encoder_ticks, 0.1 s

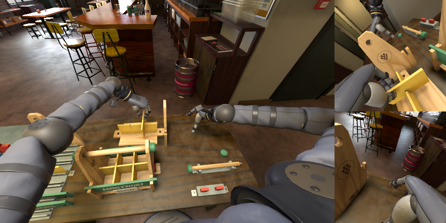R joints 53 82 -78 123 36 -41 90, 479 -309 133, 12 37 -92, 95 -31 0, 96, tips 15 -12 123, 24 105 125, 7 106 126, -10 41 66, -21 39 59. L joints 81 -4 -92 30 125 -74 -83, 601 -75 150, -3 -2 -100, 33 94 -2, 1, tips 15 -39 124, 23 -55 125, 6 -55 125, -10 -43 56, -22 -42 51. Torso joints 765. Base. Camera 125 -30 658, 65 -26 -72, -37 -93 0
2652,2977,1157,3447,2453,1580,3077,96,15,-12,123,24,105,125,7,106,126,-10,41,66,-21,39,59,2965,1999,998,2391,3475,1202,1107,1,15,-39,124,23,-55,125,6,-55,125,-10,-43,56,-22,-42,51,765,0,0,2048

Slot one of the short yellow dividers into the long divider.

2652,2978,1157,3447,2453,1580,3077,96,15,-12,124,24,106,124,6,106,126,-10,41,66,-21,39,59,2952,1993,1000,2376,3469,1207,1097,0,18,-62,115,21,-44,121,5,-45,120,-11,-43,56,-21,-41,51,765,0,0,2048
